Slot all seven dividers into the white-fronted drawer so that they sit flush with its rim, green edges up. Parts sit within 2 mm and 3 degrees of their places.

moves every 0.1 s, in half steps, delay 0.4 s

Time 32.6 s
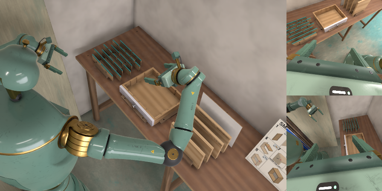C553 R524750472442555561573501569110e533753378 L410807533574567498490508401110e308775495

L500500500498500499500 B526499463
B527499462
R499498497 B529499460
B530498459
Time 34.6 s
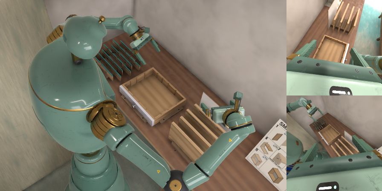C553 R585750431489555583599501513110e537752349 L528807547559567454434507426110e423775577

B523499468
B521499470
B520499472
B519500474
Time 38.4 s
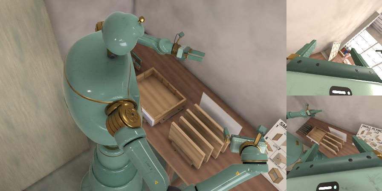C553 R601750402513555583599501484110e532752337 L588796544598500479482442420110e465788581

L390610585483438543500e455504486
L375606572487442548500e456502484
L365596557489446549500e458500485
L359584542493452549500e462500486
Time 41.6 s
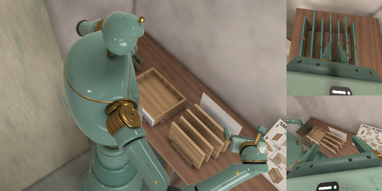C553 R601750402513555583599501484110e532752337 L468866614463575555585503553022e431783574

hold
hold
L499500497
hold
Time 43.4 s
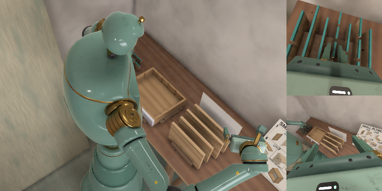C553 R601750402513555583599501484110e532752337 L460883620456574551578503563022e438791571

hold
L498500499
hold
hold
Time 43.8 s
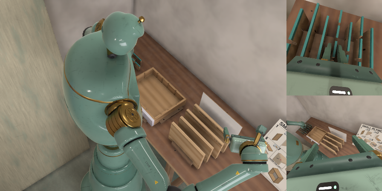C553 R601750402513555583599501484110e532752337 L460883621456574551578503563005e438791571

hold
hold
hold
L499500502
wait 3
L500488500
L500474500
L500456500
L499442497
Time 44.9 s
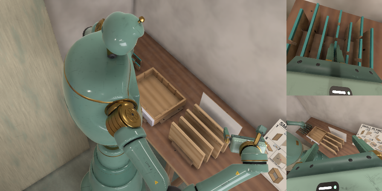C553 R601750402513555583599501484110e532752337 L460883621456574551578503563005e438791571

L500438500
L501444498
L513456489
L526468478
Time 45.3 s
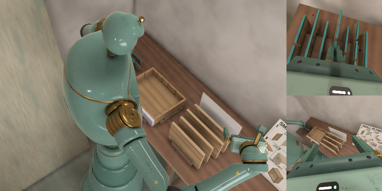C553 R601750402513555583599501484110e532752337 L460874621457575551578503563005e433785573

L539480463
L552488451
L564494444
L570498436
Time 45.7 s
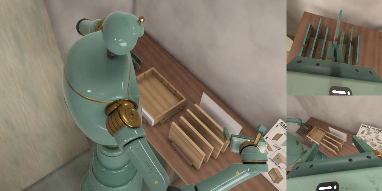C553 R601750402513555583599501484110e532752337 L463864618456574551578503563005e430781575

L576498435
L576500435
L574500434
L574500434
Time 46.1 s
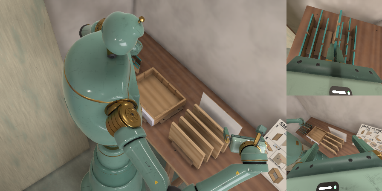C553 R601750402513555583599501484110e532752337 L477863606456574551578503563005e436791570

L574500434501498498500
L573502435
L574504434
L574506434
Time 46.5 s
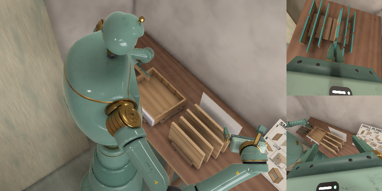C553 R601750402513555583599501484110e532752337 L494863590456575550578503563005e448804559

L577510433500500500500
L574512434
L566512440
L555512451
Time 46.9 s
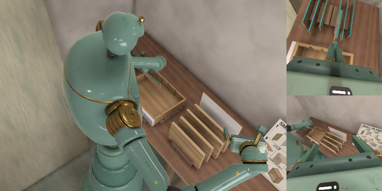C553 R601750402513555583599501484110e532752337 L511864575456574550578503563005e463813545

L541512463
L528512474
L515510486
L505506496
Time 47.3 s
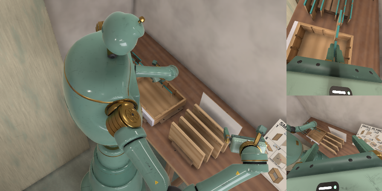C553 R601750402513555583599501484110e532752337 L526866562456574551578503563005e479815535

hold
hold
hold
L501502498
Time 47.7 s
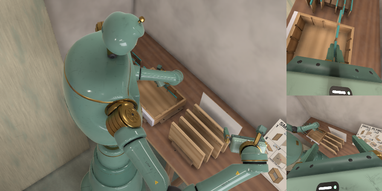C553 R601750402513555583599501484110e532752337 L530868558456574551578503563005e483814533

L502506497
L503508495498502499500
L505506496e503498511
L504506497
L501508498
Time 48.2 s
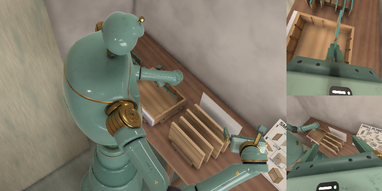C553 R601750402513555583599501484110e532752337 L531869558456574551578503563005e483814533

L500510500
L500510500
L500512500
L498514499
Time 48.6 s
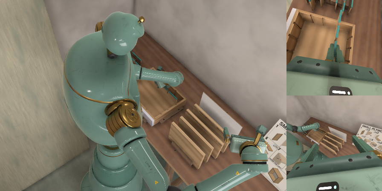C553 R601750402513555583599501484110e532753337 L531871558457575551578503562005e484814535

L497512501
L500512500
L500512500
L500512500
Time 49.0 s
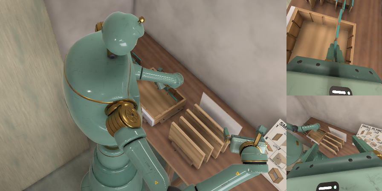C553 R601750401513555583599501484110e532753337 L531873557457574552579503562006e485814536

L500512500
L499512502
L499514502
L500514500
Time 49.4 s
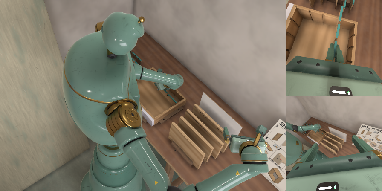C553 R601750401513555583599501484110e532753337 L531875557457574552578503562006e486813536

L500500500498500499500
hold
hold
hold
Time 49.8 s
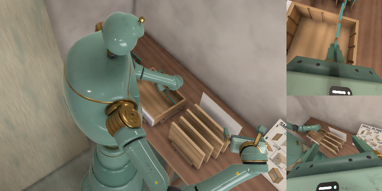C553 R601750401513555583599501484110e532752337 L531877558457574552578503562005e487813537

hold
hold
L500484500491500492500
L500468500485500487500
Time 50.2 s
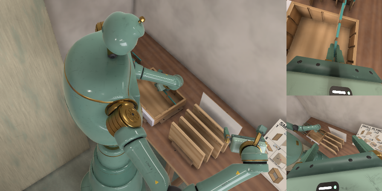C553 R601750402513555583599501484110e532753337 L532877558457574551578503562005e487813537

L499464502485500487500
L501468503486500488500
L501480503492500493500
hold
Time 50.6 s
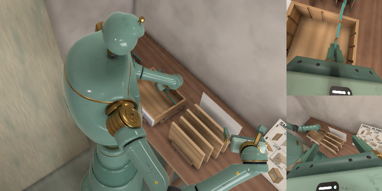C553 R602750402513555583599501484110e532753337 L532875557460578547579503562005e482814538

hold
hold
hold
L499504497
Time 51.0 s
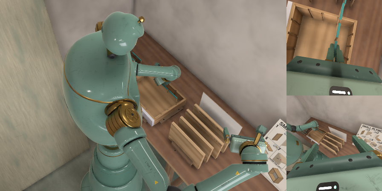C553 R601750402513555583599501484110e532753337 L532870558466585541579502562005e479814539

L500508496
L500508496
L499506497
L498508499
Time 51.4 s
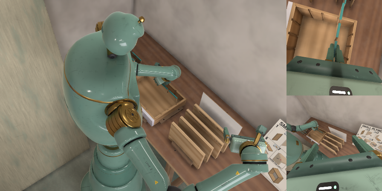C553 R601750402513555583599501484110e532753337 L532870558465585541579502562005e479814539

L499510502
L499510502
L500510500
L500512500
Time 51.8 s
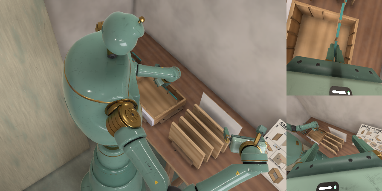C553 R601750402513555583599501484110e532753337 L532872557465584541579502562005e479814539

L500512500
L500512500
L500514500
L500514500
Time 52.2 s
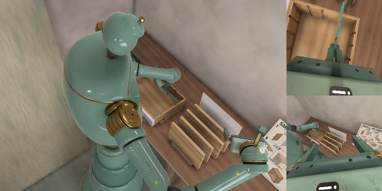C553 R601750401513555583599501484110e532753337 L532874557465584542579502562006e480814539

L498512499
L497510501
L497512501
L497512501
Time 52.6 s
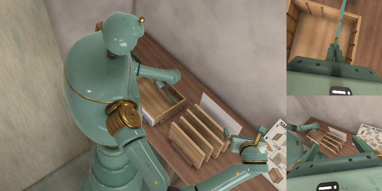C553 R601750401513555583599501484110e532753337 L532877557465584541579502562006e481813540

L497512501
L497512501501500503500
L497512501
L498512499
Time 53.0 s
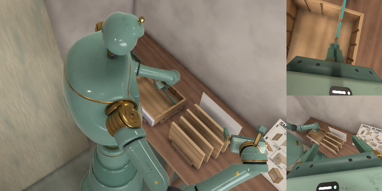C553 R601750401513555583599501484110e532753337 L532879557466585540579502562006e481813541

L498512499
L498512499
L498512499
L498512499
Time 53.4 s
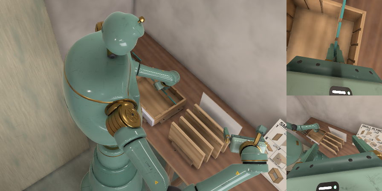C553 R601750402513555583599501484110e532753337 L532882557466585540579502562005e482813542

L499510497
L498506499
hold
hold
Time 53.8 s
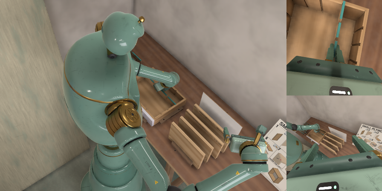C553 R601750402513555583599501484110e532753337 L532884557466585540579502561006e483813542

L500500500500500500500
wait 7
L500500500500500500517
hold
hold
hold
L498496499
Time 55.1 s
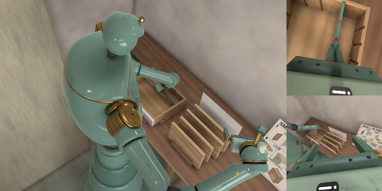C553 R601750402513555583599501484110e532753337 L532885557466585540579502561005e483812542

L498488499
L498476499502500501500
L499460502
L495450504
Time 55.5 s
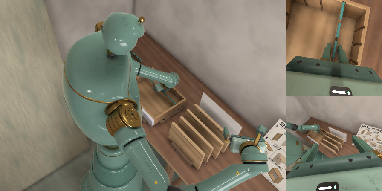C553 R601750402513555583599501484110e532753337 L532885557466585540579502561022e483813542

L486448517501500503500
L475454532503500504500
L464470548504500505500
L453482563505500503500
